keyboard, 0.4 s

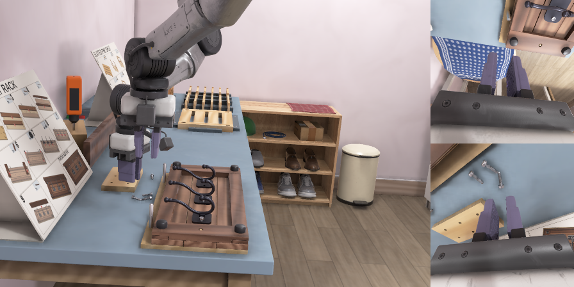R -174 405 1214, 0 100 0, -36 0 -93, 15. L -112 283 1006, 0 100 0, 100 0 -1, 18. Base. Camera 462, 2 25 97, 100 -6 0

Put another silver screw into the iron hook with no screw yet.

R> a1 f14 s1 q2
